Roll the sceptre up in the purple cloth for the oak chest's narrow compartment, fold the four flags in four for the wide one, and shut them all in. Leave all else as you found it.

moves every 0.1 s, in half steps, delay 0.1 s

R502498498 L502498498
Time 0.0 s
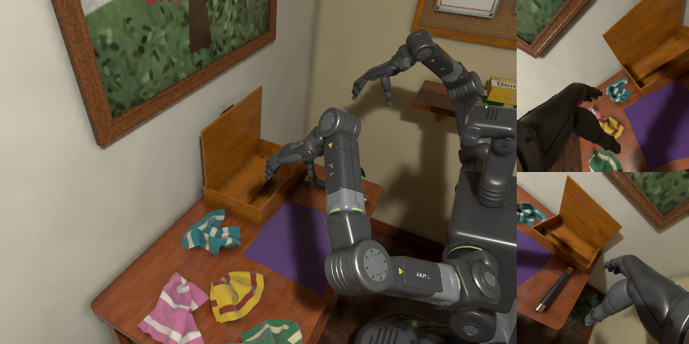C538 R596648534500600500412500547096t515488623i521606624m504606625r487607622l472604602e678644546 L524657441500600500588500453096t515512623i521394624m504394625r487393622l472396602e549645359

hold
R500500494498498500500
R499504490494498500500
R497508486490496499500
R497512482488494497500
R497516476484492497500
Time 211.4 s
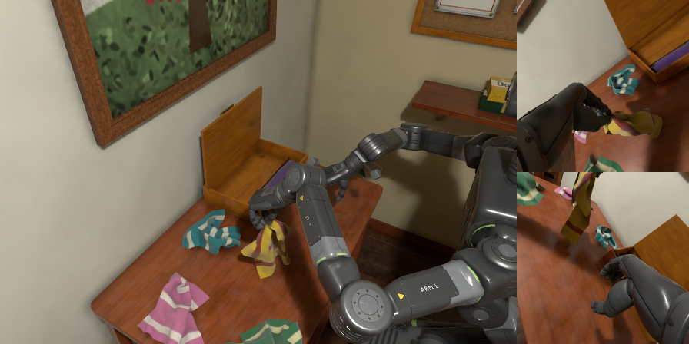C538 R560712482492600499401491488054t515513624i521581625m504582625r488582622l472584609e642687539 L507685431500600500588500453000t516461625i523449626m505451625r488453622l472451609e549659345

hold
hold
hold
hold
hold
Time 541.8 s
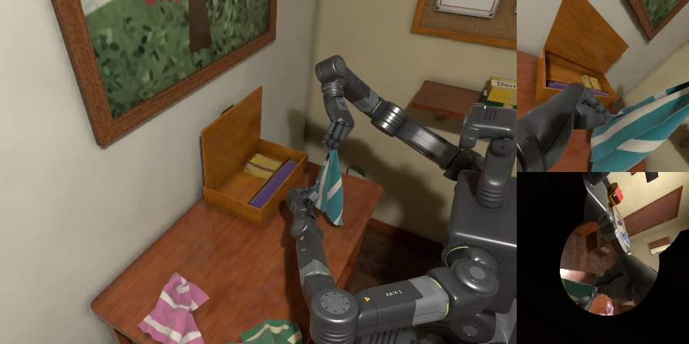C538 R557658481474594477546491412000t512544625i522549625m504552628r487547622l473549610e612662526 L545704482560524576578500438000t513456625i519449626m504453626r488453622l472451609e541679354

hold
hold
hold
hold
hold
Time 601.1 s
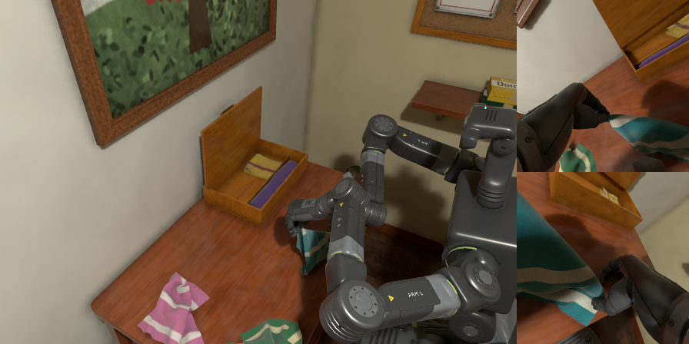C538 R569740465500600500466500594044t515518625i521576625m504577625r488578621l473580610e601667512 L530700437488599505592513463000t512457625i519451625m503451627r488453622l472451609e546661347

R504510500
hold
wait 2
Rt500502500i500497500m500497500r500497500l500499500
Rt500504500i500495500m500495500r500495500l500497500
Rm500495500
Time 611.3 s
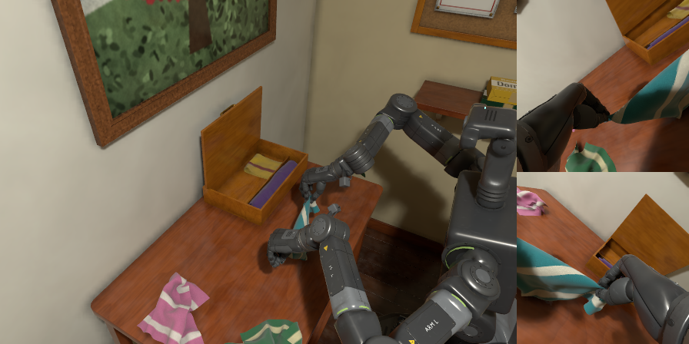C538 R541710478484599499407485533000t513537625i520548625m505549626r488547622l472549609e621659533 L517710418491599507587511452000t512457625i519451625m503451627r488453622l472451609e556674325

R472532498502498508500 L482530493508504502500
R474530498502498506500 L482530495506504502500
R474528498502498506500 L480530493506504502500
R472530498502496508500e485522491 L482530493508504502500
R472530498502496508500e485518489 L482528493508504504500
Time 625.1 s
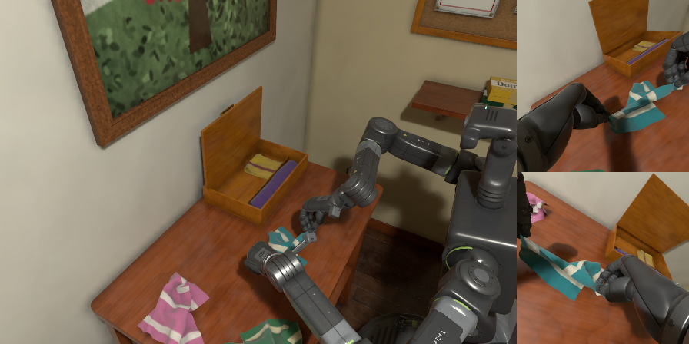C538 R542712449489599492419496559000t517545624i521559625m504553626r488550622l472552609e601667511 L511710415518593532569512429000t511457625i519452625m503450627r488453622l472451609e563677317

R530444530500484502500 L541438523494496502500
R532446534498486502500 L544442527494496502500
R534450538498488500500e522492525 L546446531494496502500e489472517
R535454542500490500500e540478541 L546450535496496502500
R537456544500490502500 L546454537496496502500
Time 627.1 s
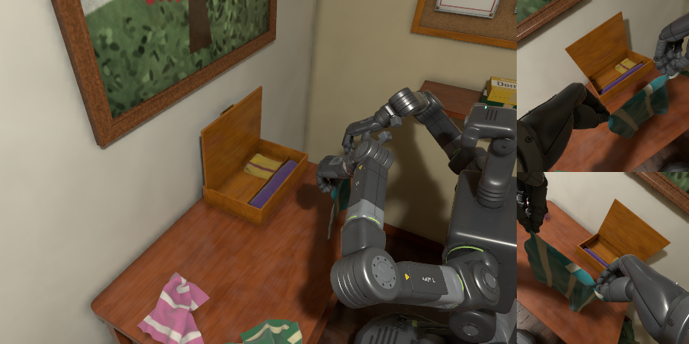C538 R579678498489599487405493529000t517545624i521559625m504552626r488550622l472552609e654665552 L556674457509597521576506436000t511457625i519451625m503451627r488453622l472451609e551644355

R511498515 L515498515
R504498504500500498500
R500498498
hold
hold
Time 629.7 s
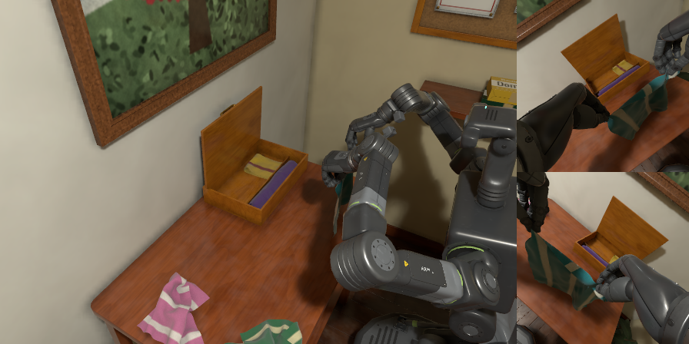C538 R581678502490599487404494528000t517545624i521559625m504552626r488550622l472552609e659667553 L559674461509598520576507436000t511457625i519451625m503451627r488453622l472451609e551641360

R497500476500504500500 L489498479500504500500
R492500463500508500500 L482500469500508500500
R491498453502510500500 L476500462500510500500
R491500449502512500500 L473500458500512500500
R491500449500512502500 L475502458500512500500
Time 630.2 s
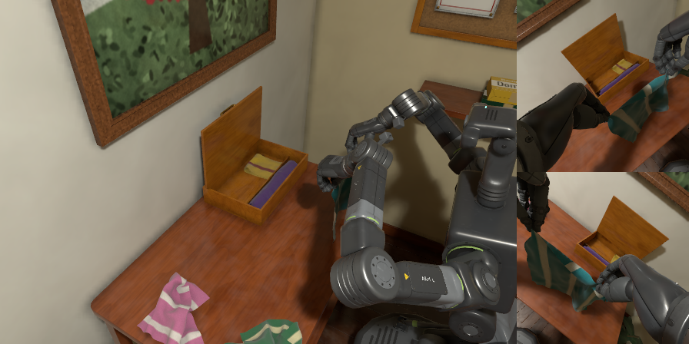C538 R580679494489599488406494534000t517545624i521559625m504552626r488550622l472552609e653664551 L555674455510598519572506431000t511457625i519451625m503450627r488453622l472451609e550645354

R491502451500512500500 L474502460500512500500
R491500451500510500500e454472473 L476500462500510500500
R491502451500510500500e454472471 L474500460500510500500
R491502451500512500500e454474471 L474502460500512500500
R491502451500510500500e450478465 L476502462500510500500
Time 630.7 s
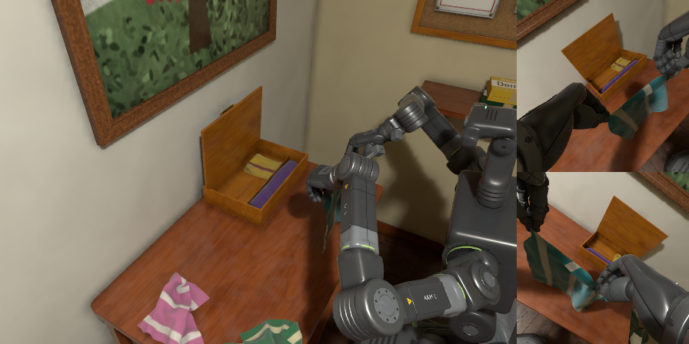C538 R577679482487599489410494543000t517545624i521559625m504552626r488550622l472552609e640658545 L548675445512598518565506424000t511457625i519452625m503450627r488453622l472451609e551653343

R489504453500510500500e454478465 L476502464500510500500e510520467
R489504453500510500500e456474461 L476502464500510500500
R489502453500510500500e466464462 L476502464500510502500
R491504453500510500500e471460456 L478506463500510500500
R489504453500510500500e471464456 L478504465500510500500
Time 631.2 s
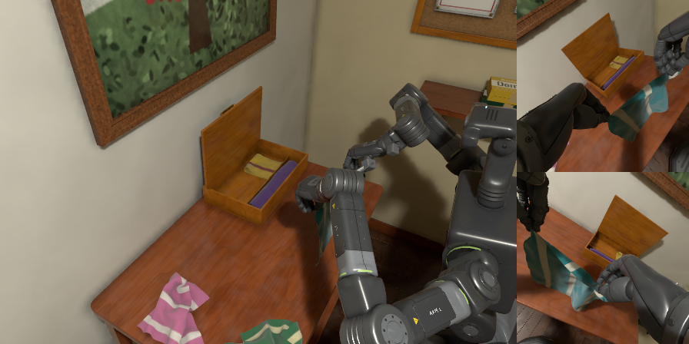C538 R573681469487599490415494552000t517545624i521559625m504552626r488550622l472552609e628650535 L541677435513598517557507418000t510456625i519452625m503450627r488453622l472451609e554659334

R489504453500508500500e475464456 L476502464500510500500
R491504455500508500500e481458453 L476502466500510502500
R494502464500508502500e482470461 L484502473500508500500
R496500474500506502500e484484471 L489500479
R499500488 L495498492498502500500
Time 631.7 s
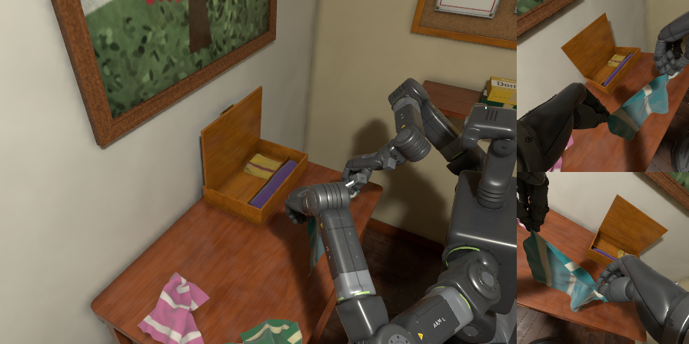C538 R570682457486599491419493558000t517545624i521559625m504552626r488550622l472552609e622640523 L535678426515597517550507414000t510456625i519452625m503450627r488453622l472451609e556664328

hold
hold
L504498500
hold
hold
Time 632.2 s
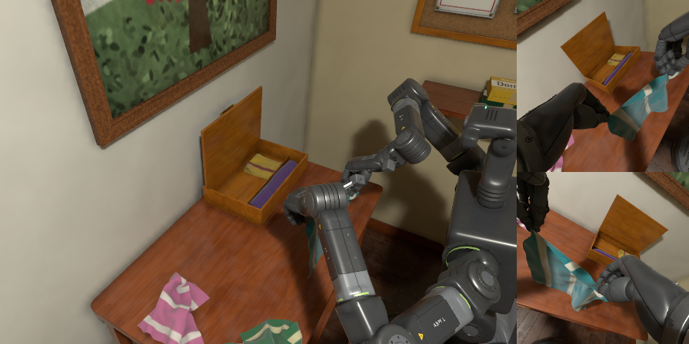C538 R569682457486599491419493559000t517545624i521559625m504552626r488550622l472552609e621640521 L534678425515598516550506414000t510456625i519452625m503450627r488453622l472451609e556664327

hold
hold
hold
hold
hold
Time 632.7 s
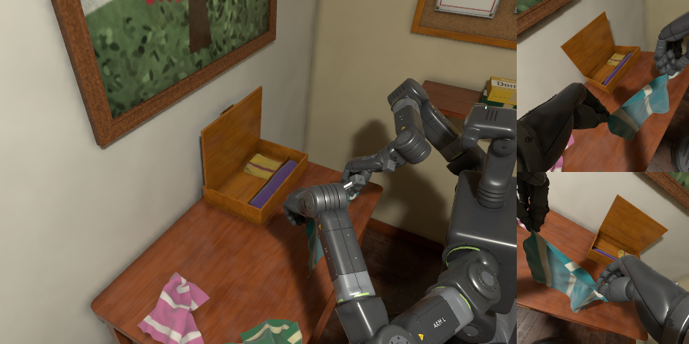C538 R569682456486599491419493559000t517545624i521559625m504552626r488550622l472552609e621640521 L534678425515598516550506414000t510456625i519452625m503450627r488453622l472451609e556664327

hold
hold
hold
hold
hold
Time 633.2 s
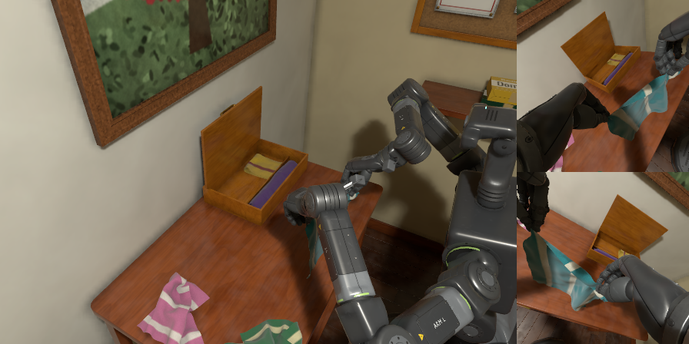C538 R569682456486599491419493559000t517545624i521559625m504552626r488550622l472552609e621640521 L534678425515598516550506414000t510456625i519452625m503450627r488453622l472451609e556664327

R502508502 L502506500
R502518504 L502518502
R498530508 L498530506
R493536512 L491534511
R487534519 L485532519
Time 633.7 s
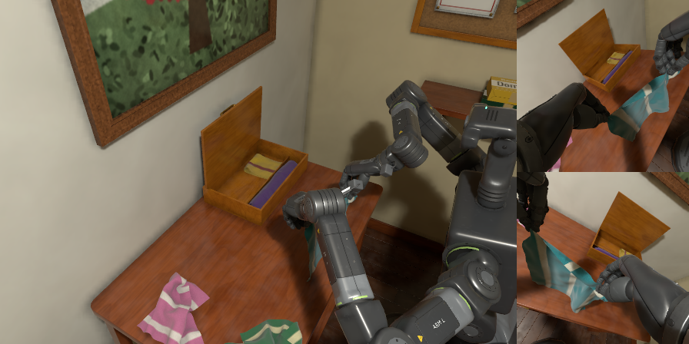C538 R569687457486599491419493559000t517545624i521559625m504552626r488550622l472552609e620642522 L534683426515598516550506414000t510456625i519452625m503450627r488453622l472451609e556666327

R482528527 L480528527
R478526531 L478526529
R478526529 L478526529
R478528527 L478526529
R480528529 L478526527
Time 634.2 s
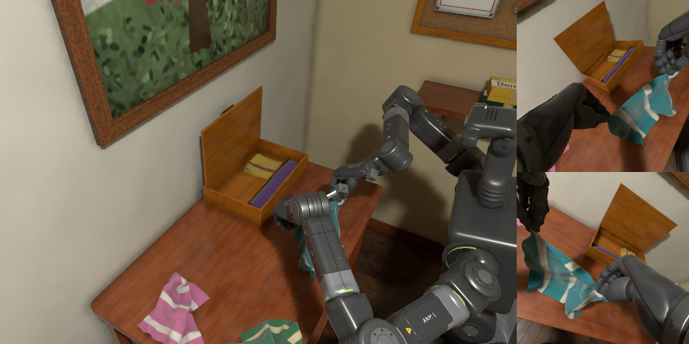C538 R563695464486599491419494559000t517545624i521559625m504552626r488550622l472552609e620648527 L528691433516598516550506414000t510456625i519452625m503450627r488453622l472451609e553668331

R480528529 L478528527502500502500
R480528527e505516514 L480528527
R480530527502500502500 L480530525502500502500
R480530525 L480530525502500502500
R480532525502500502500 L480530525e489504519
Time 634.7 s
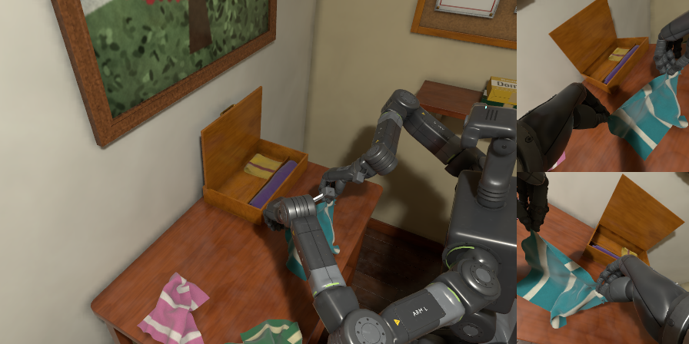C538 R556704471485599492419493559000t517545624i521559625m504552626r488550622l472552609e621654531 L521700440515597517550507414000t510456625i519452625m503450627r488453622l472451609e549670337

R480530527 L478528525502500502500
R482530527502502504500 L480528525502500502500
R482530527 L480530525504500502500
R482530525 L480530525
R480530525502500502500 L480532525502500502500
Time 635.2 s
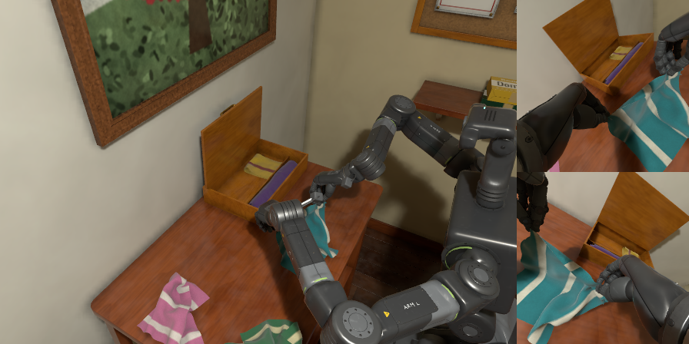C538 R551713478483598493420491559000t517545624i521559625m504552626r488550622l472552609e621660533 L516708446514597519550510414000t510456625i519452625m503450627r488453622l472451609e546672342

R480530525 L480530525502500502500
R482532525502500504500e504516508 L480530525
R480532527 L480528525502500502500
R480530527 L482530525504500502500
R480530525502500502500 L480532525
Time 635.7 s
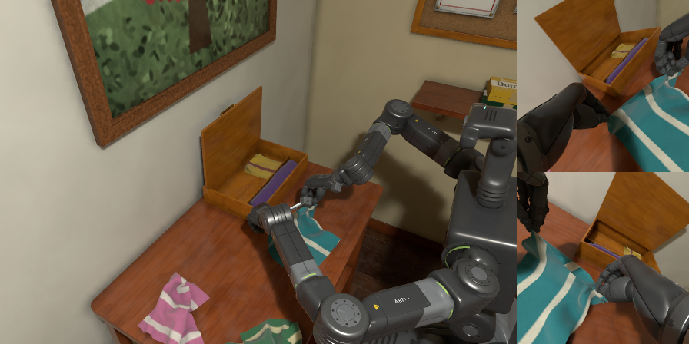C538 R545721484482598494420488559000t517545624i521559625m504552626r488550622l472552609e621665535 L510717453513597520549511414000t510456625i519452625m503450627r488453622l472451609e543675348

R480530525 L480530525502500502500
R482532525502500504500 L483528523504500502500
R482532525502500504500 L485526521504500504500
R483532523504500506500 L485526519504500504500e495510520
R483532523504500506500 L487524519506498504500
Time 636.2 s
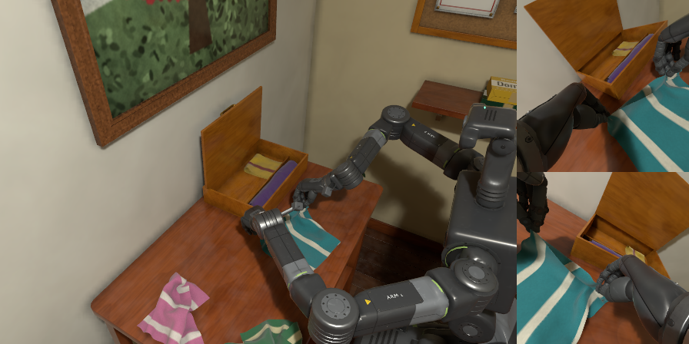C538 R539730491479598496420486558000t517545624i521559625m504552626r488550622l472552609e621672537 L504725459511597523549515414000t510456625i519452625m503450627r488453622l472451609e541680355

R483532523504500506500 L487526519506498504500
R483532521504500504500e496516498 L487526517506500502500
R485526517504500504500 L489518515
R491518513 L493514510504500502500
R498510506 L500506506
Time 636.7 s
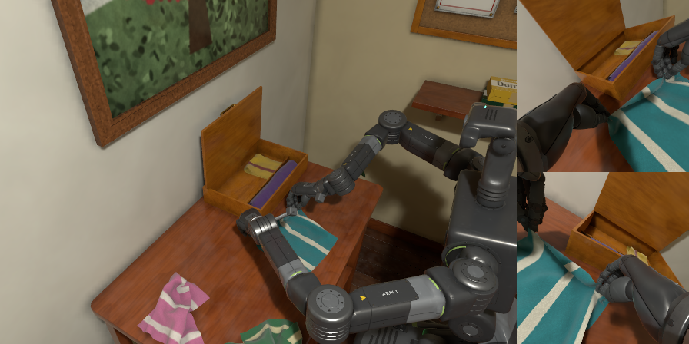C538 R534738496475597499421480558000t517545624i521559625m504552626r488550622l472552609e620677537 L500732464509596527549519415000t510457625i519452625m503450627r488453622l472451609e540684359

hold
R502496500
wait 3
R502498502
L502496502
hold
hold
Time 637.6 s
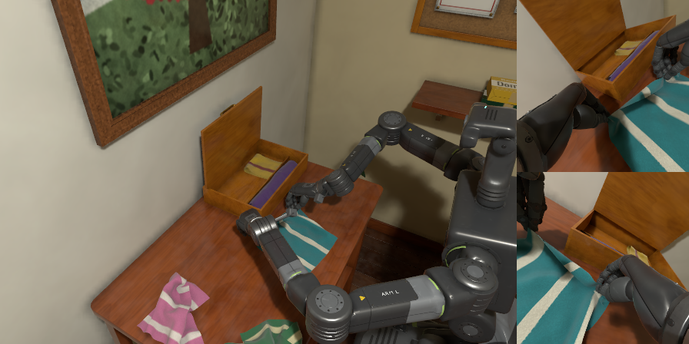C538 R533739497475597499421480558000t517545624i521559625m504552626r488550622l472552609e620678537 L500733465509596528549520415000t510457625i519452625m503450627r488453622l472451609e540685359

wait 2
Rt500518492i499491497m500494497l500501500
Rt499506496i499497499m500501498r499507501l499507501
R502496502t498488500i500507501m500512500r500514501l499512501
Rt498479500i500512500m501514499r500518500l500519500
Rt498476501i500512500m501515500r501512499
Rt499485501m500510500r500509499l501509499
Rt500494500i500502500l501504499
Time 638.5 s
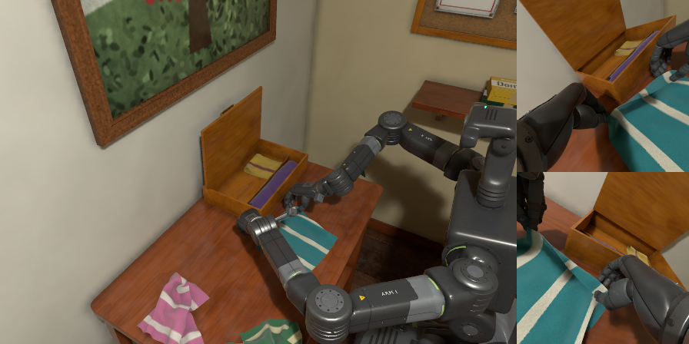C538 R533739497475597499421480558024t515528624i521569625m504565625r488567622l472570610e620678537 L500733465509596528549520415000t510457625i519452625m503450627r488453622l472451609e540685360

hold
Rt500501500
L502498500
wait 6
R502496498
hold
hold
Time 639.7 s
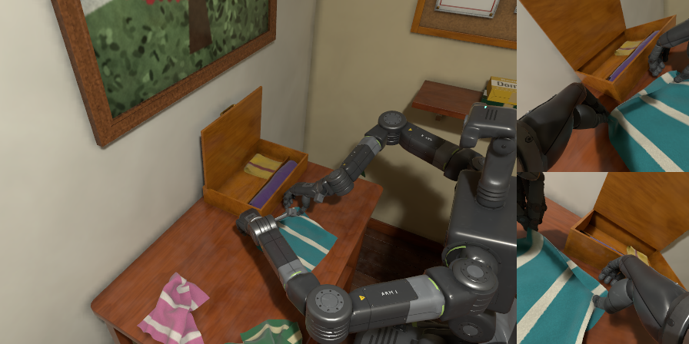C538 R533739497475597499421480558033t515523624i521571625m504571625r487571622l472574609e620678537 L500733465509596528549520415000t510457625i519452625m503450627r488453622l472451609e540685360

hold
R502488502
R502478504
R505464508
R507458510
R513458517502502496500
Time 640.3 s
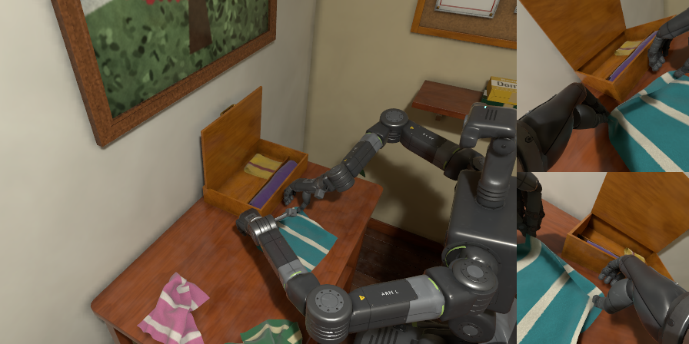C538 R534734498475597499421480558033t515523624i521571625m504571625r487571622l472574609e621676538 L500733465509596528549520415000t510457625i519452625m503450627r488453622l472451609e540685360

R519464521502504492500e512468505
R524466528503506488500
R524470530503506488500
R521476523503504490500
R515482517
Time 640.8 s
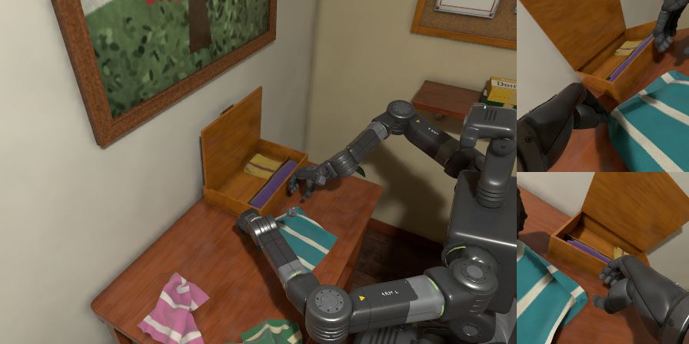C538 R539725504483598502422485561033t515523624i521571625m504571625r487572622l472574609e626668540 L500733465509596528549520415000t510457625i519452625m503450627r488453622l472451609e540685360

R509488509500502496500
hold
hold
hold
R500504494t500505500i500496500m500495500r500495500l500494500
R499510490500502498500i500490500r500490500
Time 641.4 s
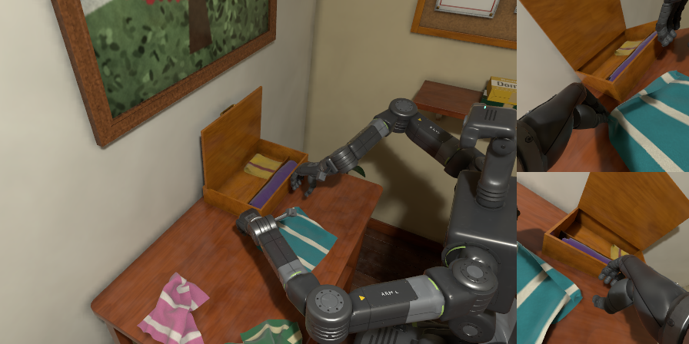C538 R540724506485599503422487561033t515523624i521571625m504571625r487572622l472574609e627667540 L500733465509596528549520415000t510457625i519452625m503450627r488453622l472451609e540685360

R497516484500506494500m500495500r500495500
R497520478500506494500t500504500i500496500m500495500r500495500l500495500
R498522474500506494500t500504500i500498500m500495500l500496500
R497522476500508494500t500504500r500497500l500496500
R495524476500508492500t500501500i500499500m500499500
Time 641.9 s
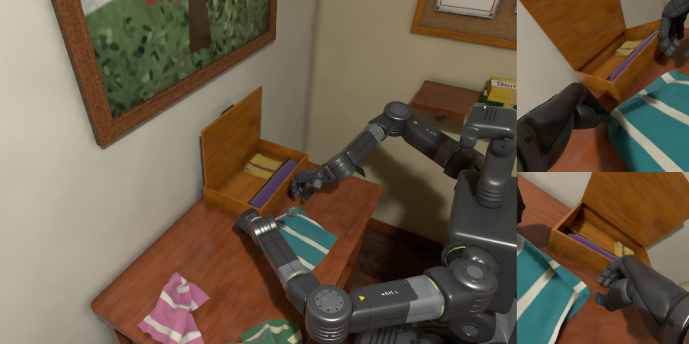C538 R539729501490599503424490565018t515529624i521562625m504563625r487563622l472565609e621669537 L500733465509596528549520415000t510457625i519452625m503450627r488453622l472451609e540685360

R495524478500506492500t501508498i500495499m500498499e470506474
R497526484t500502500i500499500m500499500e475510478
R499528490502502498500t500508498i500497499m500498499e485512487
R502532494t499497501i500502501m500500501
R502532496
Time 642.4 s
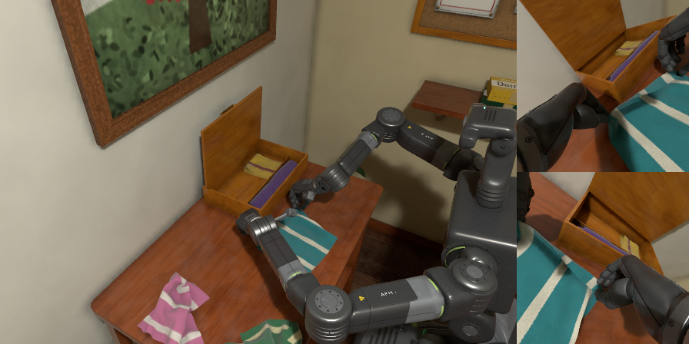C538 R538736496495600505427493568010t516535624i521559625m504560625r487561622l472563609e615671531 L500733465509596528549520415000t510457625i519452625m503450627r488453622l472451609e540685360

R502526498
R502516498i500501500
R502508498
hold
Rm500501499
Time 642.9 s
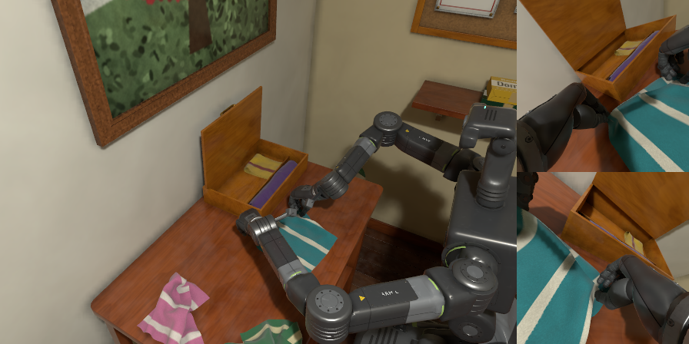C538 R538742496495600505427493568013t514533624i521561625m504561626r487561622l472563609e614675530 L500733465509596528549520415000t510457625i519452625m503450627r488453622l472451609e540685360

hold
Rt501499500
hold
Rt502496501i500503500m500503501r500504500l500504500
R502502502t502489501i500509500m500508501r500509500l500509500
R502502504498500500500t502481500i500514500m500514500r500510500l500513501
R500502504t502474500i500516500m500515500r500516500l500516500
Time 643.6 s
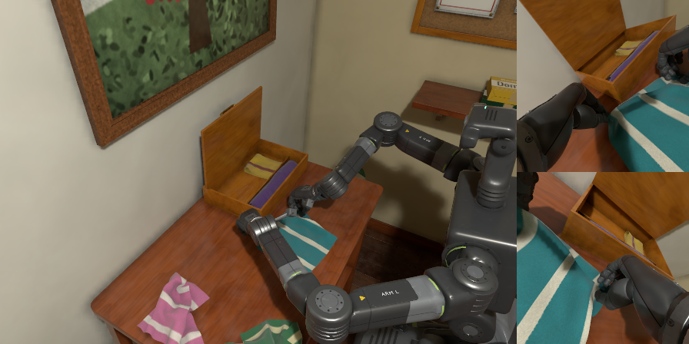C538 R538742496495600505427493568017t514532624i521564625m504564625r487565622l472567609e614675530 L500733465509596528549520415000t510457625i519452625m503450627r488453622l472451609e540685360

R500504504498500498500t501475499m500511500
R500504502t501480499m500506500
R500504502t500486499
R500502504500500500500t500492499
R500502504t500498500
